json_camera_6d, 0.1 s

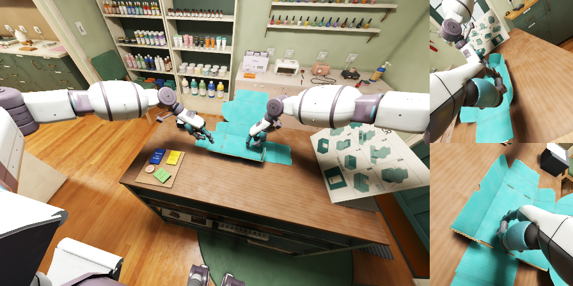R 265 10 808, 39 71 59, -85 3 52, 0, tips 45 96 117, 40 134 150, 8 50 80. L -87 -27 761, 10 66 74, -98 -6 19, 0, tips 45 -96 117, 40 -136 150, 7 -50 80. Base. Head 14 49. Camera 661, 0 -66 -75
{"right": {"position": [0.265, 0.010, 0.808], "rotation": [-0.352, 0.703, -0.618, -0.851, 0.035, 0.525], "gripper": 0.000, "thumb": [0.045, 0.096, 0.117], "index": [0.040, 0.134, 0.150], "middle": [0.008, 0.050, 0.080]}, "left": {"position": [-0.087, -0.027, 0.761], "rotation": [-0.165, 0.750, -0.641, -0.981, -0.057, 0.186], "gripper": 0.000, "thumb": [0.045, -0.096, 0.117], "index": [0.040, -0.136, 0.150], "middle": [0.007, -0.050, 0.080]}, "base": [0.000, 0.000, 0.000], "head": [0.251, 0.848]}

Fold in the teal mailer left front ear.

{"right": {"position": [0.265, 0.014, 0.812], "rotation": [-0.353, 0.703, -0.617, -0.841, 0.051, 0.538], "gripper": 0.000, "thumb": [0.044, 0.096, 0.117], "index": [0.040, 0.141, 0.148], "middle": [0.008, 0.050, 0.080]}, "left": {"position": [-0.114, 0.015, 0.758], "rotation": [-0.161, 0.800, -0.578, -0.987, -0.115, 0.115], "gripper": 0.000, "thumb": [0.045, -0.096, 0.117], "index": [0.040, -0.136, 0.150], "middle": [0.007, -0.050, 0.080]}, "base": [0.000, 0.000, 0.000], "head": [0.249, 0.846]}
